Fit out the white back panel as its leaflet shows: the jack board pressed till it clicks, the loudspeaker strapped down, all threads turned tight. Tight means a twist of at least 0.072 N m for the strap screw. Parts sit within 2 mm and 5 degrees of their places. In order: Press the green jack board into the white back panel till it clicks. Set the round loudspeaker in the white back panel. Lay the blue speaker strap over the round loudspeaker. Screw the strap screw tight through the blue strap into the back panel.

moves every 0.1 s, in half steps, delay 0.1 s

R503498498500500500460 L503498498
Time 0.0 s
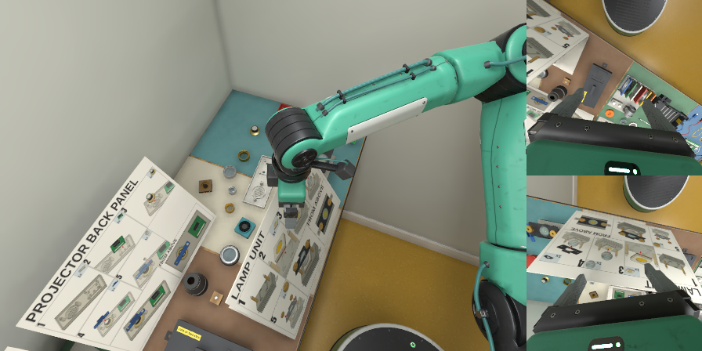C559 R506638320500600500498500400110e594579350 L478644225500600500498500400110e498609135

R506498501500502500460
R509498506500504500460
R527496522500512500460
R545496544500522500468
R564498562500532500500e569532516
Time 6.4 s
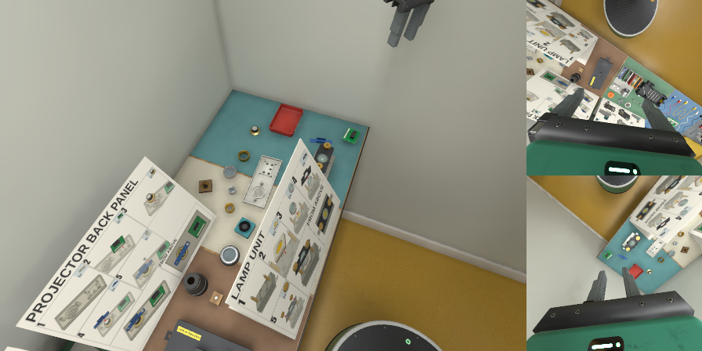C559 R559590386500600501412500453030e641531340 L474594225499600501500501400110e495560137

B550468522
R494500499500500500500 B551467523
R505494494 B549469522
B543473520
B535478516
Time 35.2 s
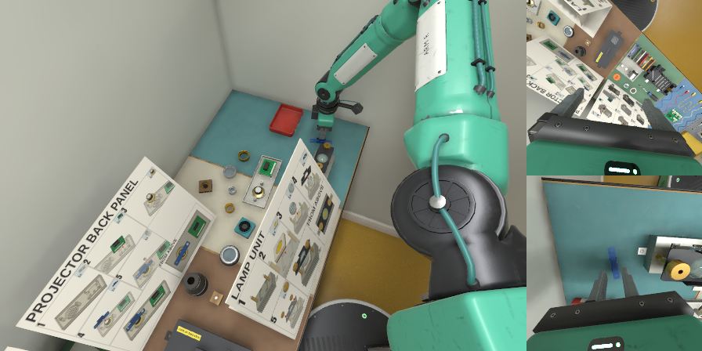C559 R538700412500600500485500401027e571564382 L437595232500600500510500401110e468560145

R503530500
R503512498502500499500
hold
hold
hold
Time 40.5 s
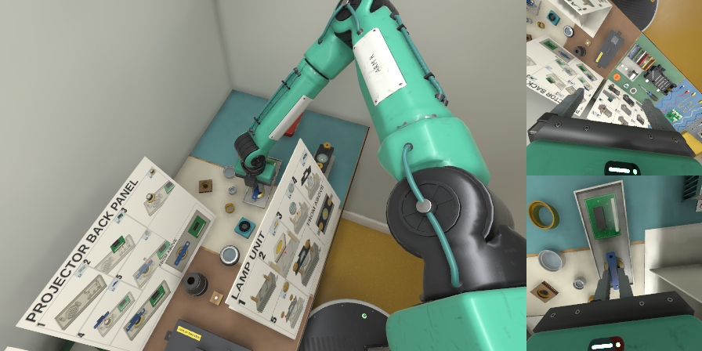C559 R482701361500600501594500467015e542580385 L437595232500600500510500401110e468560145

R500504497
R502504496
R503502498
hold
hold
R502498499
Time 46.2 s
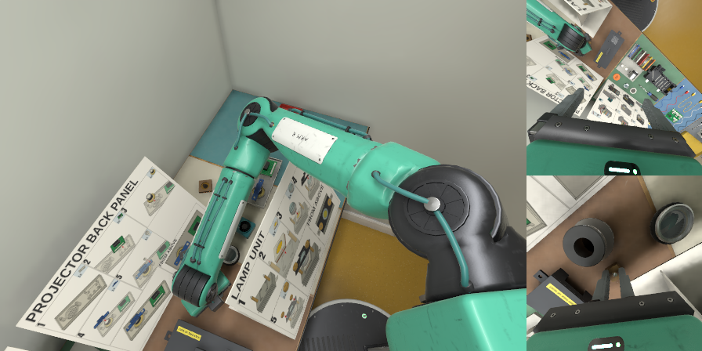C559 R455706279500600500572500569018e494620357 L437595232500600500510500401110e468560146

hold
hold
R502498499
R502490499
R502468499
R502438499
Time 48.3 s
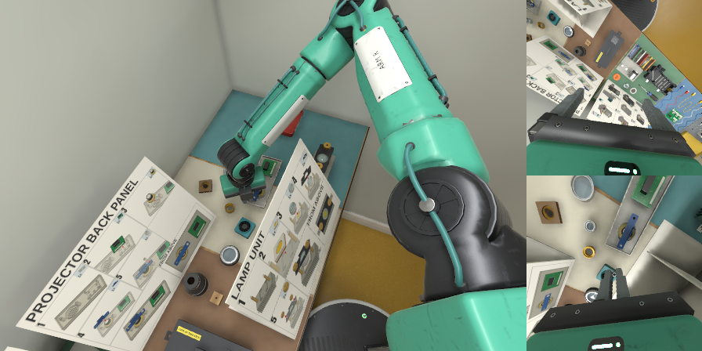C559 R477686346500600500597500525008e543578385 L437595232500600500510500401110e468560146

R535554596503520500500
R524554569501514502500
R514536539501510502500
R508516514
R504504502
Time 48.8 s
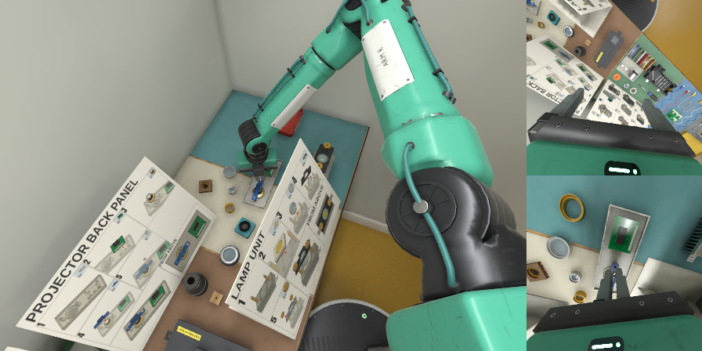C559 R484698368500600500600500509008e546575385 L437595232500600500510500401110e468560145

hold
hold
hold
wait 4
R503500498
R503502498
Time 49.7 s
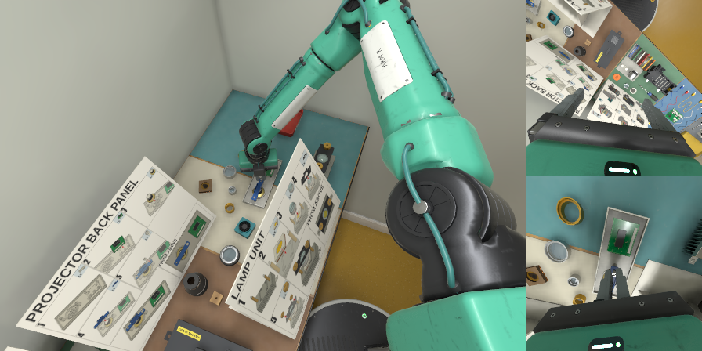C559 R484699369500600500600500508008e546576385 L437595232500600500510500401110e468560145

R502504499
R502504499
R503504498
R503504498
R502506499
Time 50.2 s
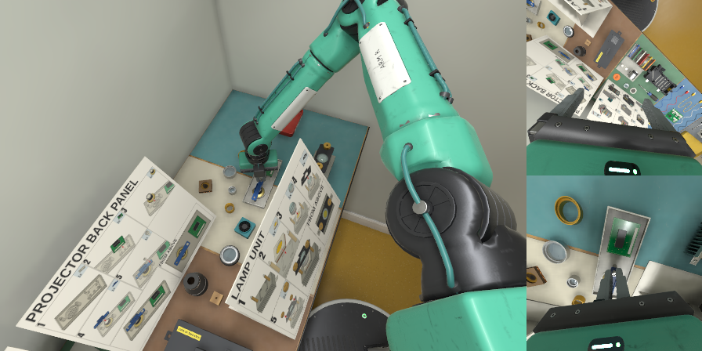C559 R484700369500600500600500508008e545577385 L437595232500600500510500401110e468560145

R502506499
R502504499
R502502499500500500500
R502502496
hold
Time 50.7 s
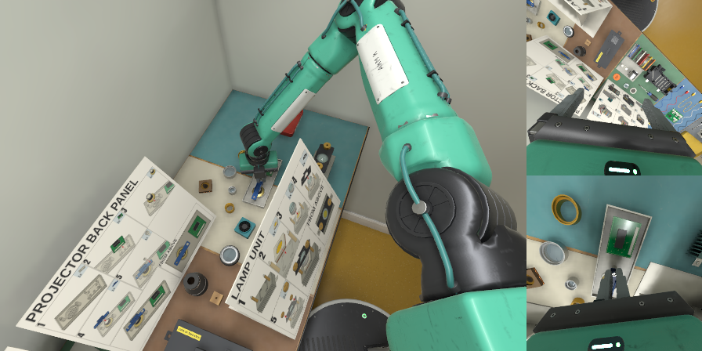C559 R484702369500600500600500508008e544578385 L437595232500600500510500401110e468560145

hold
hold
R502502499500530500500
R502502499500562500500
R502502499500592500500
R502502499500612500500
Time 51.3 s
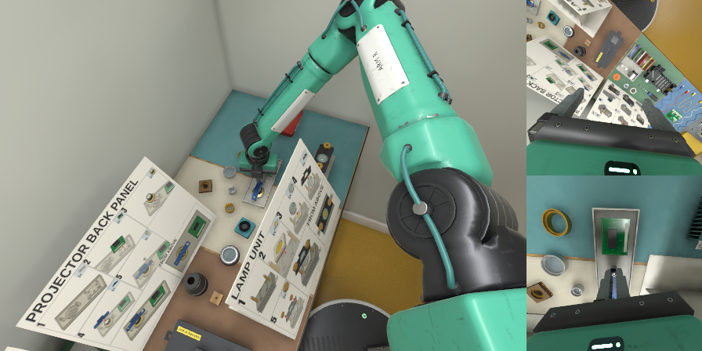C559 R484702369500600500598500479008e544578385 L437595232500600500510500401110e468560146

R500502497500622500500
R500502497500624500500
R500502497501624502500
R502502499501624502500e503510500 Le500498503
R502502499500624500500
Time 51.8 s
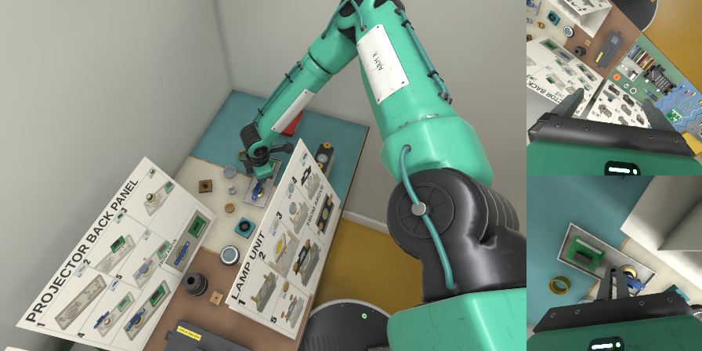C559 R485702368500600500527500404008e544578385 L437595232500600500510500401110e468560146

R502500499500624500500
R502500499500624500500
R502500499500624500500
R502500499500624500500
R502500499500624500500
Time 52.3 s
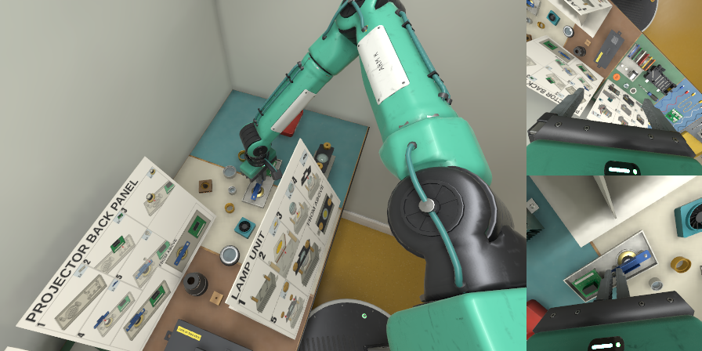C559 R484702368500600500425500434008e544578385 L437595232500600500510500401110e468559146

R503500500502624499500
R503500500502624499500
R504500499503622500500
R504500499501620502500
R504500499500604500500
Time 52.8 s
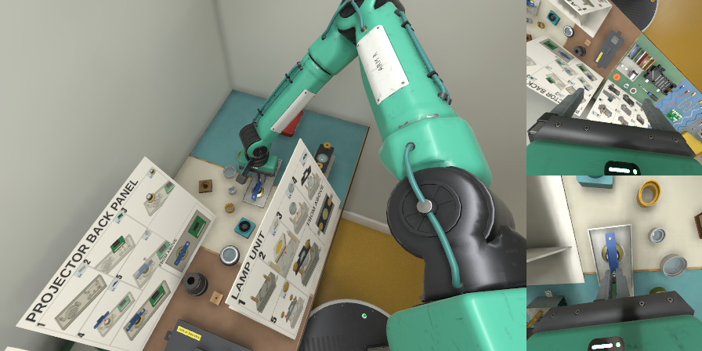C559 R484702368500600500407500537008e544578385 L437595232500600500510500401110e468559145

R504500499500582500500
R503500498502546499500
hold
R503500498500502500500
hold
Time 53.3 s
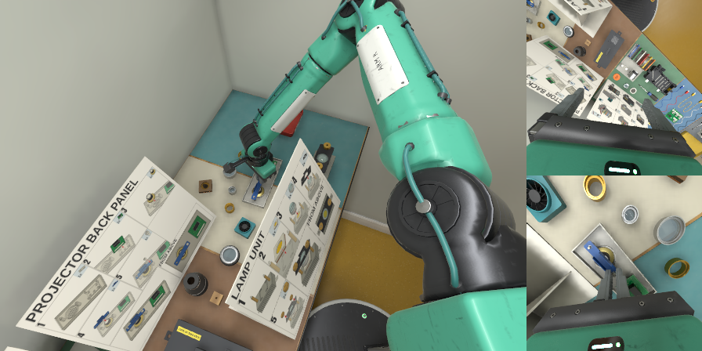C559 R484702369500600500435500576008e544578385 L437595232500600500510500401110e468559145

hold
R502498499
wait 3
R502498499500500500510
R502498499500500500505
hold
hold
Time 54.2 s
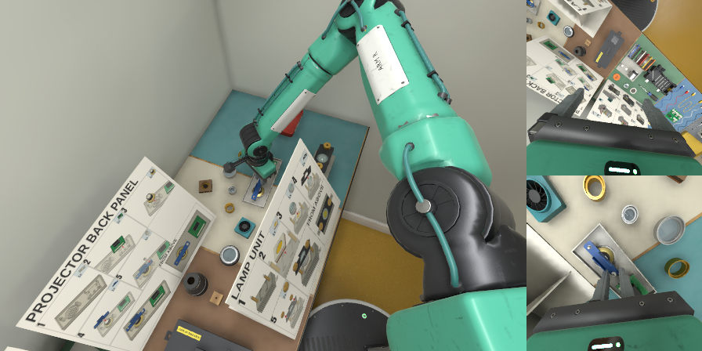C559 R484702369500600500436500576014e544578385 L437595232500600500510500401110e468559145

R503496498
R503488498500490500500
R503480498500474500500
R503482498500440500500
R502490499500408500500
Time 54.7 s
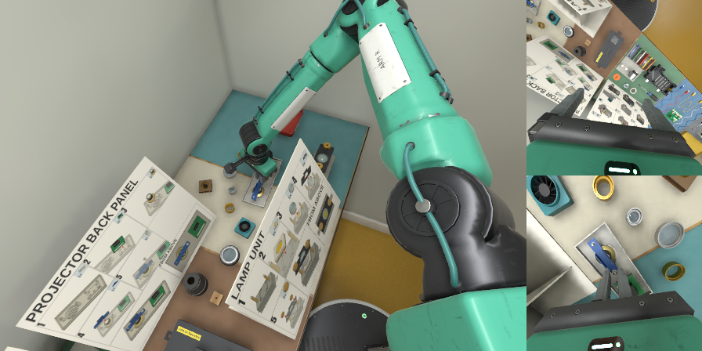C559 R484700369500600500426500567013e545577385 L437595232500600500510500401110e468559145

R502496499500390500500
R502498499500386500504
R503498498498384501500
R503498498498384501500
R504498499500386500500
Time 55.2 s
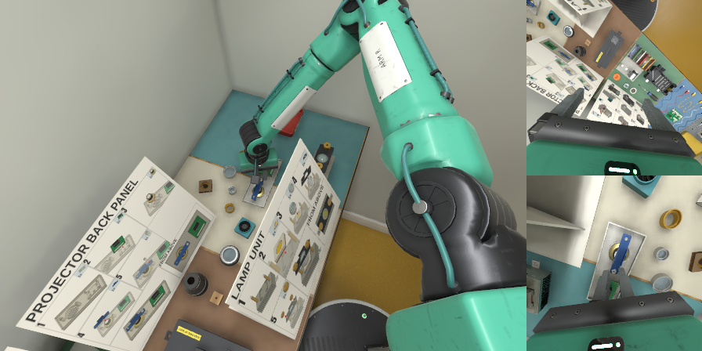C559 R484699369500600500404500474017e545576385 L437595232500600500510500401110e468559145

R502498499500386500500
R502498499500384500500
R502498499500384500500
R502498499500384500500
R503498498500386500500
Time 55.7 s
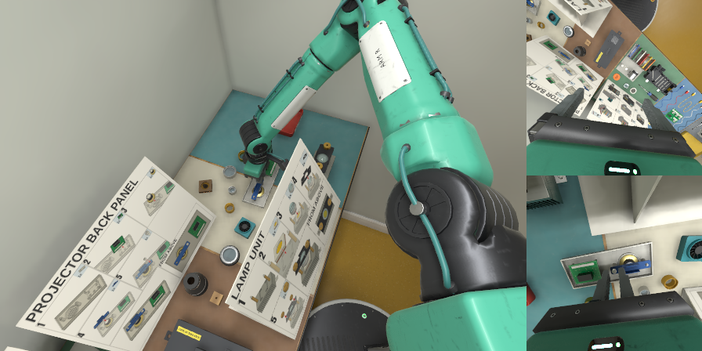C559 R484699369500600500474500403017e545576385 L437595232500600500510500401110e468559145

R503498498500386500500
R502496499500384500500
R502496499500384500500e501506502
R503498498500384500500
R500498497498386501500
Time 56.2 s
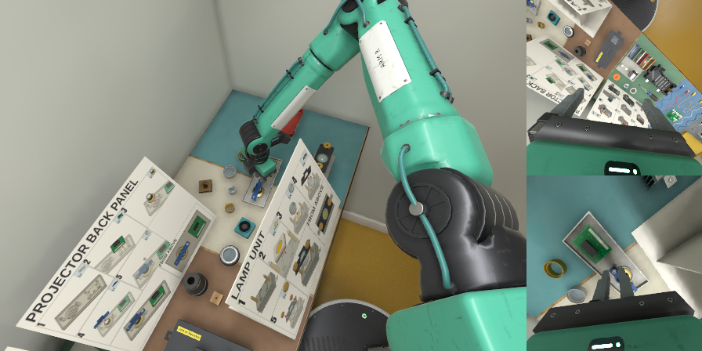C559 R484699369500600500571500429017e545576385 L437595232500600500510500401110e468559145

R503498498500386500500
R502500499500404500500
R503502498500428500500
R503506498500458500500
R502510499
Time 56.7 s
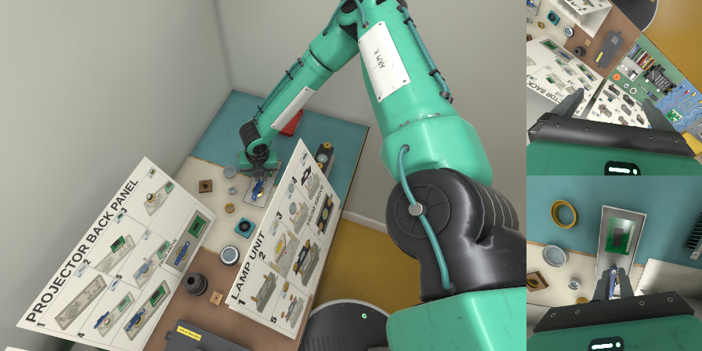C559 R485700369500600500600500505017e544576385 L437595232500600500510500401110e468560145

R502508499
R502502499501500502483
hold
hold
hold
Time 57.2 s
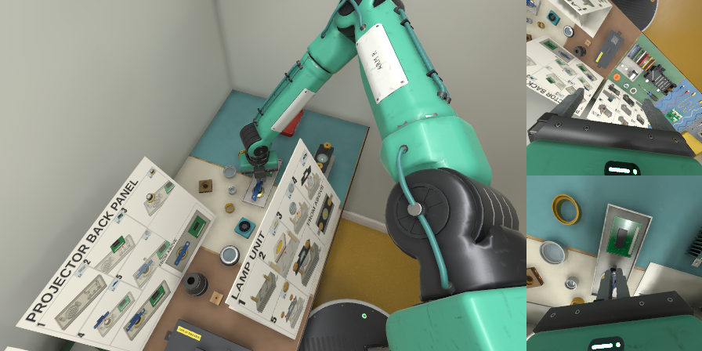C559 R485702369500600500600500509008e544577385 L437595232500600500510500401110e468560145

R502498499500502500500
R502500499500524500500
R502502499500554500500
R502504499500584500500
R502504499500608500500
R502504499500620500500
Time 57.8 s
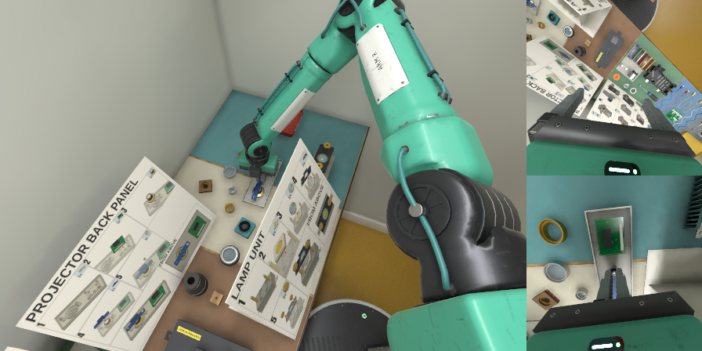C559 R484702369500600500594500465008e543577385 L437595232500600500510500401110e468559145

R502504499500624500500
R503504498500624500500
R503504498500624500500
R503504498502624499500
R503504498502624499500
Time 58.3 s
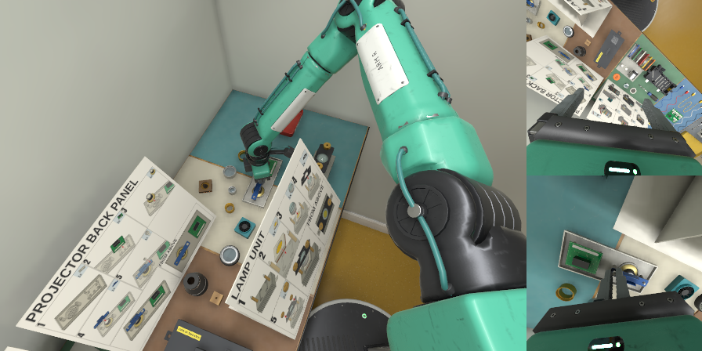C559 R484702369500600500510500400008e543577385 L437595232500600500510500401110e468560146

R503504498500624500500
R503504498500622500500
R503504498500622500500e501512502 Le500500503
R503504498500624500500
R503504498500624500500
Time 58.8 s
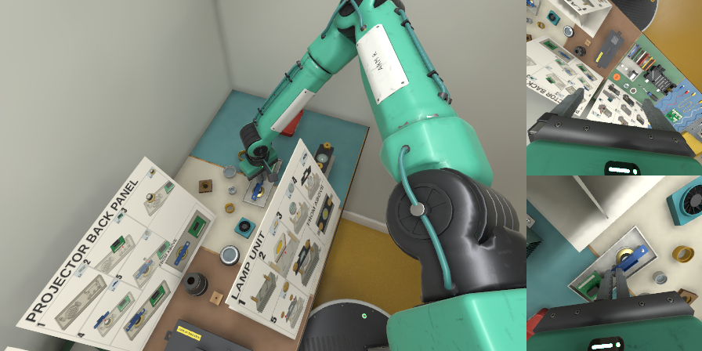C559 R484702369500600500415500447008e544577385 L437595232500600500510500401110e468559146

R503504498500624500500
R503504498500624500500
R503504498502622499500
R503504498502608499500
R502504499500588500500
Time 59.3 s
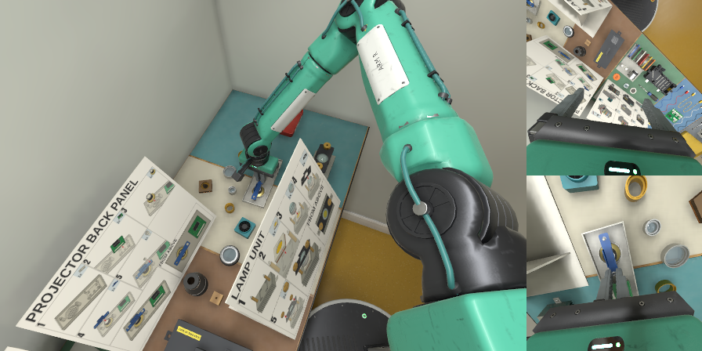C559 R485702369500600500414500551008e544578385 L437595232500600500510500401110e468559146

R502504499501554502500
hold
R502504499500504500500
hold
hold
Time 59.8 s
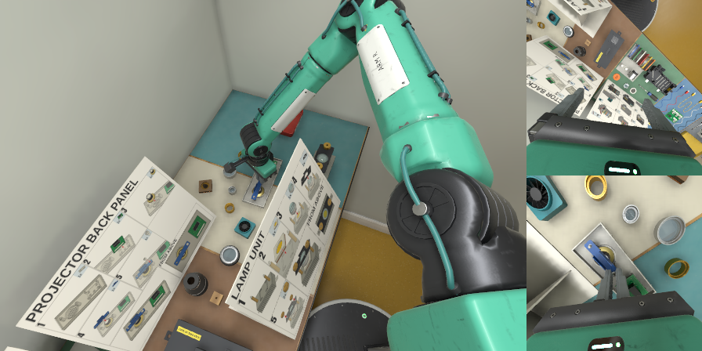C559 R485702369500600500434500576008e544578385 L437595232500600500510500401110e468559146

R502498499
hold
hold
hold
R503498498500500500510
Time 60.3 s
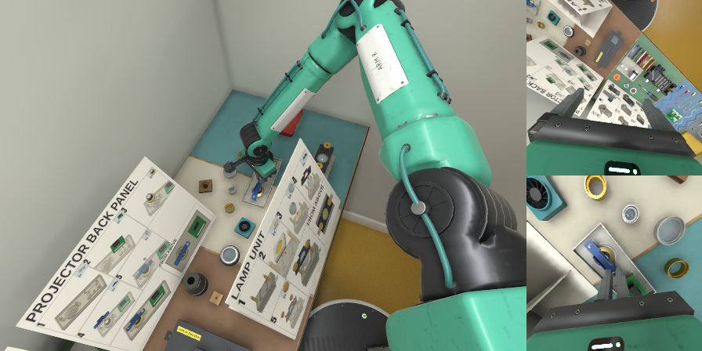C559 R484702369500600500434500576008e544577385 L437595232500600500510500401110e468559146

R503498498500500500505
hold
R502492499500492500500
R500482497500478500500
R500480497501448502500
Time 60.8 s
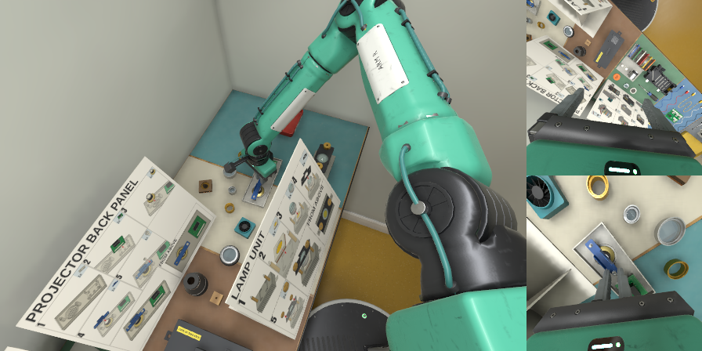C559 R484701369500600500431501573013e544577385 L437595232500600500510500401110e468559145

R503488498501414502500
R504496499500394500500
R502498499499386498504
R502498499500384500500
R503498498500386500500
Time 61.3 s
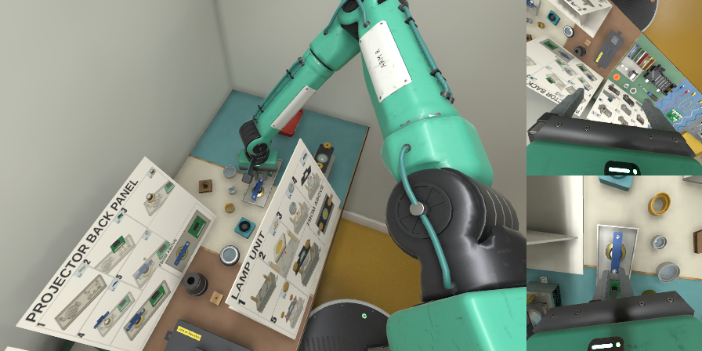C559 R484699369500600500400500497017e545576385 L437595232500600500510500401110e468559145

R503498498500386500500
R502498499500384500500
R502498499500384500500
R502498499500386500500
R502498499500386500500
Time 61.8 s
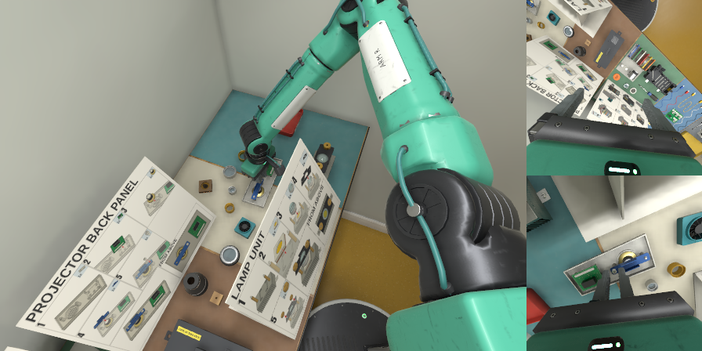C559 R485700369500600500452500412017e544575385 L437595232500600500510500401110e468559145

R503498498500386500500
R503498498500386500500
R502496499500386500500
R502496499500384500500
R503498498500384500500e501510502
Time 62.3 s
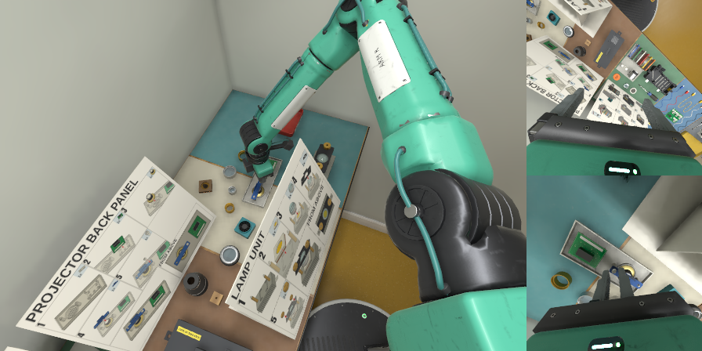C559 R484699369500600500551500414017e544575385 L437595232500600500510500401110e468559145

R503498498500386500500
R500498497500386500500
R503500498500400500500
R502502499500422500500
R502506499500452500500
